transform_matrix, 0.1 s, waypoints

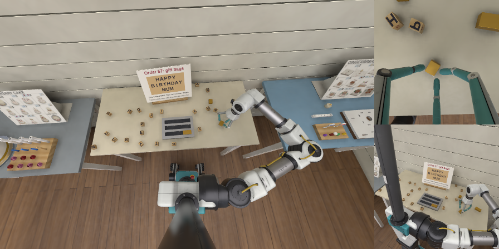R 470 -269 47, 4 6 -100, -51 -86 -7, 32, tips 0 -38 199, 13 7 200, -13 8 200. Base. Camera 117 -9 918, 36 1 -93, 1 -100 -1
matrix: 0.858 -0.512 0.042 0.470 -0.513 -0.856 0.056 -0.269 0.007 -0.069 -0.998 0.047; gripper: 0.032; thumb: 0.000 -0.038 0.199; index: 0.013 0.007 0.200; middle: -0.013 0.008 0.200
base: 0.000 0.000 0.000

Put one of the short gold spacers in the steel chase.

matrix: 0.858 -0.512 0.041 0.471 -0.514 -0.856 0.056 -0.270 0.006 -0.070 -0.998 0.023; gripper: 0.033; middle: -0.013 0.007 0.200
